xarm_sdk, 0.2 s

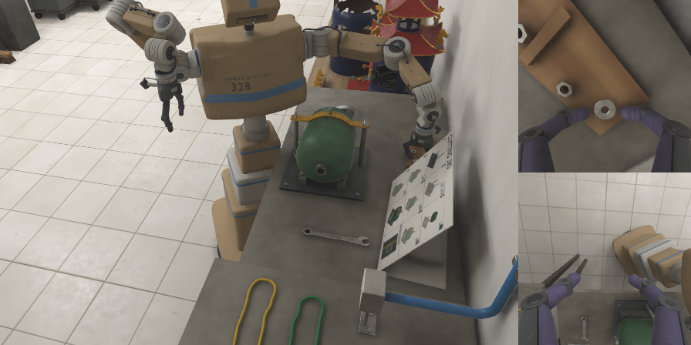R 331 -322 334, -3 0 -100, -88 48 3, 69, tips 0 -44 146, 0 43 147. L 424 534 8, 0 0 -100, 95 32 0, 40, tips 0 29 129, 0 -28 130. Base. Camera 1491 -300 1066, -74 15 -65, 25 97 -6
right.set_servo_cartesian([330.9, -322.3, 334.2, 178.3, -1.0, -118.7])
right.set_gripper_position(468)
right.move_thumb(0.0, -43.5, 145.7)
right.move_index(0.0, 42.5, 146.6)
left.set_servo_cartesian([424.4, 533.7, 7.6, 180.0, -0.1, 108.4])
left.set_gripper_position(267)
left.move_thumb(0.0, 28.7, 129.5)
left.move_index(0.0, -27.6, 129.6)
base.move(0.0, 0.0, 0.0)

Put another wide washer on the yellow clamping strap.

right.set_servo_cartesian([330.8, -322.3, 334.2, 178.4, -1.0, -118.7])
right.set_gripper_position(469)
right.move_thumb(0.0, -43.7, 145.7)
right.move_index(0.0, 42.8, 146.6)
left.set_servo_cartesian([424.2, 533.6, 6.1, 180.0, -0.1, 108.4])
left.set_gripper_position(201)
left.move_thumb(0.0, 22.8, 130.4)
left.move_index(0.0, -23.4, 130.6)
